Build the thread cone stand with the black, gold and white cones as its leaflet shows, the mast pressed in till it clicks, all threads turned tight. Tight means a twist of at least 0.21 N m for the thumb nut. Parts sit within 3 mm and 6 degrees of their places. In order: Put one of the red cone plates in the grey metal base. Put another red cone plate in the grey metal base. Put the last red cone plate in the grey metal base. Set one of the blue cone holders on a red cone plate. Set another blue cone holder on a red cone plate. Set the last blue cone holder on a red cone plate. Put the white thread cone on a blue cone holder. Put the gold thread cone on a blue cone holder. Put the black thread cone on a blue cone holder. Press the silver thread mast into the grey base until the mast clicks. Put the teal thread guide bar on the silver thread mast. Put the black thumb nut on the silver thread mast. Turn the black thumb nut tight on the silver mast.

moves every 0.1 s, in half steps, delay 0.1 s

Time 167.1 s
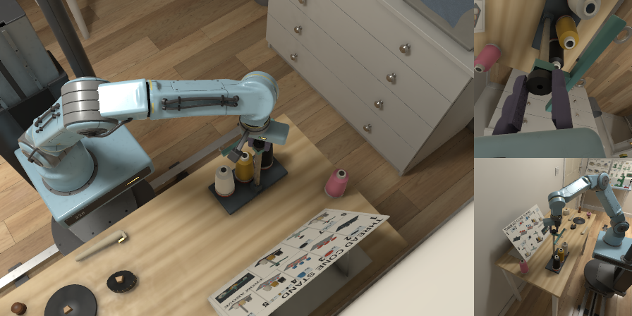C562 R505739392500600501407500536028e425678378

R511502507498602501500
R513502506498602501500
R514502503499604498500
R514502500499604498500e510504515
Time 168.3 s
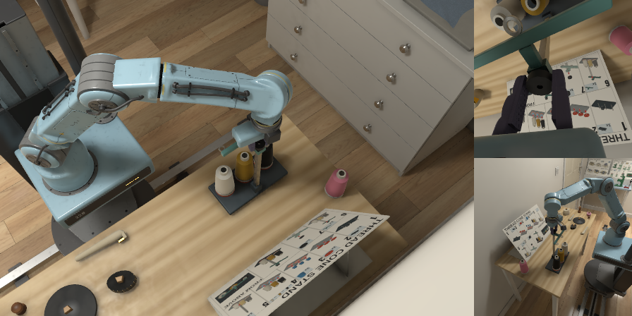C562 R511739392500600501594500535028e430678392

R499500484498608501500
R498500485498606501500
R493500485500606500500
R491500486500606500500
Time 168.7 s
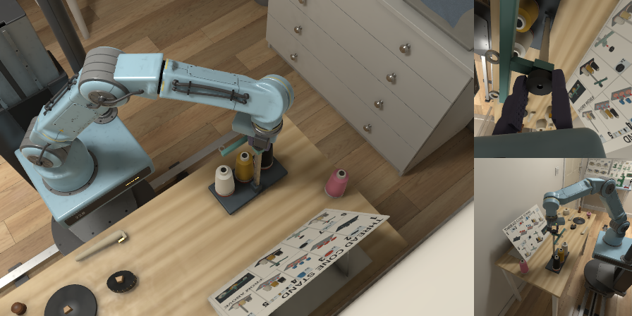C562 R511739389500600500590500456028e430678396

R491500489500606500500
R490500492500598500500e493494511
R490500495500580500500e494494509
R492500495500556500510e495496508
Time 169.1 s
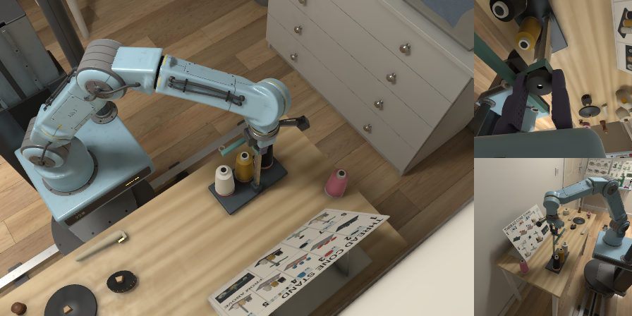C562 R509739387500600500532500405028e429677399

R496500498500526500508
R499500498500506500500
hold
R502500499500490500500
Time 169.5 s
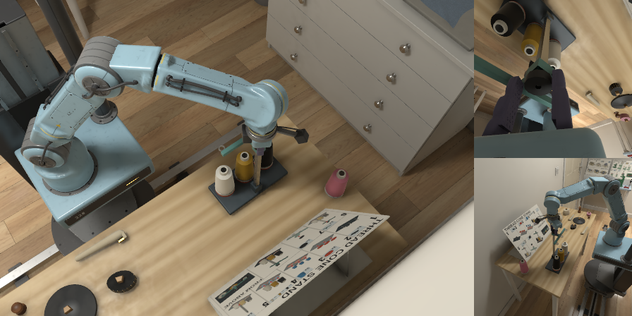C562 R508739387500600500507500400037e428677400

R505500497500468500500
R508500497500442500500
R512502504500416500500
R514502508500400500500
